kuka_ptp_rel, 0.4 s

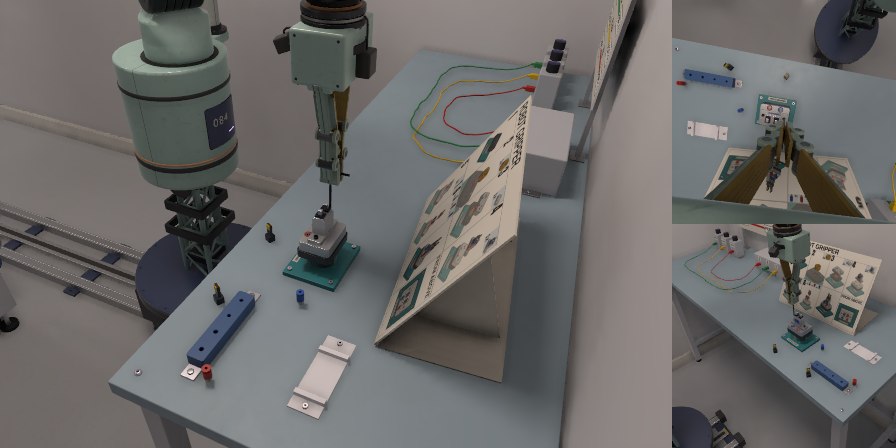R joints 32 32 109 1 38 -35, 636 -379 183, 1 0 -100, -4 100 0, 3. Torso joints 159. Camera 928 -1038 629, -31 73 -61, 91 41 2

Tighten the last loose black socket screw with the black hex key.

PTP_REL {A1 0.08, A2 0.06, A3 -0.07, A4 0.35, A5 0.28, A6 -34.19}
GRIP(0.0)
